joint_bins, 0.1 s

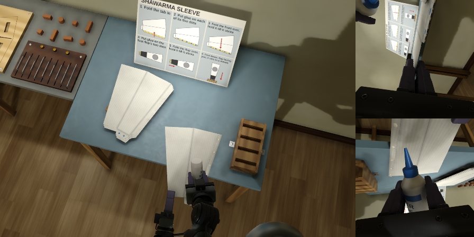R joints -3 -7 -52 106 70 -49 -31, 440 22 890, 71 5 -70, -7 100 0, 39. L joints -12 21 -55 84 51 19 114, 395 117 782, 98 -18 0, 0 1 -100, 9. Torso joints 457. Base. Camera 213 92 2091, 35 -1 -94, -3 -100 0

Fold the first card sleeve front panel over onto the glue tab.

131 128 130 129 128 124 122 3 128 128 128 128 128 128 128 0 128 128 128 128
